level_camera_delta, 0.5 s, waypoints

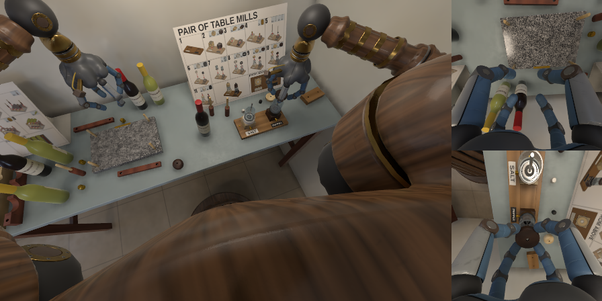R 244 575 505, 0 100 0, 39 0 92, 47, tips 0 -32 179, 34 0 178, 0 35 178, -33 0 179. L -445 521 436, 0 100 0, -49 0 -87, 68, tips 0 44 179, 44 0 179, 0 -44 179, -44 0 179. Base. Camera 1620, 0 92 38, 100 0 0

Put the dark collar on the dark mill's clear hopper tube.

R501539500500501500485t500508497i490500496m500489496r511500495 L500500501t500500500i500500500m500500500r500500500 B500500500
